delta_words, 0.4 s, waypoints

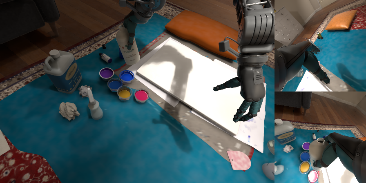R -4 346 468, -11 97 -23, -26 19 95, 62, tips 16 10 125, 20 86 125, 4 86 126, -13 78 122. L 342 354 207, 0 100 0, -28 0 96, 96, tips 15 12 123, 21 -106 124, 4 -106 125, -13 -107 122. Base. Camera 711, 9 83 54, 99 -11 0

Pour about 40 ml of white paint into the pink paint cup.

R right 86 down 28 near 50 tipnear 3 cw 8 tipright 7 close 15t504552482i500466493m501479496r501494499 L right 0 B500500500
